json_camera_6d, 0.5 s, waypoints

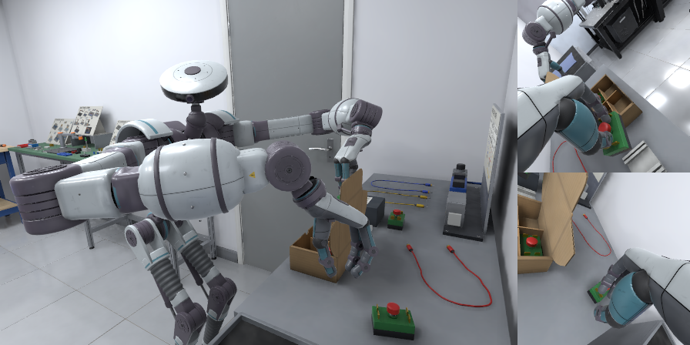R 171 192 645, 6 99 14, 98 -8 18, 24, tips 22 35 153, 30 80 154, 6 80 155. L 296 47 1025, 14 97 17, 67 -22 71, 14, tips 21 -38 153, 31 -74 154, 6 -71 154. Base. Camera 1403, -5 -96 -26
{"right": {"position": [0.171, 0.192, 0.645], "rotation": [-0.192, -0.130, 0.973, 0.980, -0.083, 0.182], "gripper": 0.024, "thumb": [0.022, 0.035, 0.153], "index": [0.030, 0.080, 0.154], "middle": [0.006, 0.080, 0.155]}, "left": {"position": [0.296, 0.047, 1.025], "rotation": [-0.729, -0.018, 0.685, 0.670, -0.223, 0.708], "gripper": 0.014, "thumb": [0.021, -0.038, 0.153], "index": [0.031, -0.074, 0.154], "middle": [0.006, -0.071, 0.154]}, "base": [0.000, 0.000, 0.000]}

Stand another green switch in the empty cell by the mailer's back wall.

{"right": {"position": [0.280, 0.240, 0.633], "rotation": [0.062, -0.127, 0.990, 0.997, -0.028, -0.066], "gripper": 0.025, "thumb": [0.022, 0.035, 0.153], "index": [0.030, 0.080, 0.154], "middle": [0.006, 0.081, 0.155]}, "left": {"position": [0.249, 0.101, 0.925], "rotation": [-0.878, 0.048, 0.476, 0.452, -0.242, 0.859], "gripper": 0.000, "thumb": [0.023, -0.053, 0.149], "index": [0.030, -0.063, 0.151], "middle": [0.006, -0.068, 0.152]}, "base": [0.000, 0.000, 0.000]}
